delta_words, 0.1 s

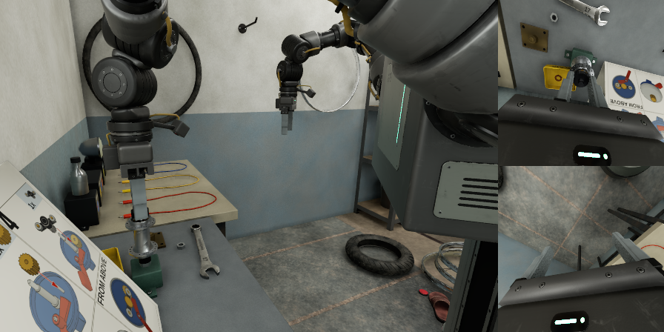R 145 137 1044, 0 100 0, -29 0 -96, 110. L -189 197 446, 0 100 0, 44 0 -90, 27. Camera 1146, 0 26 97, 100 -1 0

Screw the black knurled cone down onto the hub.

R right 0 tipaway 0 L right 0 open 15
